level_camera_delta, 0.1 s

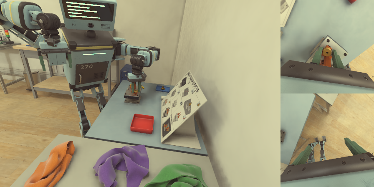R -408 237 727, 0 100 0, -80 0 -60, 110. L -2 427 902, 0 100 0, -95 0 -32, 32. Base. Camera 531, 3 45 89, 100 -7 0

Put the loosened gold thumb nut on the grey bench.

R500500500 L500500500500550500500 B500500500
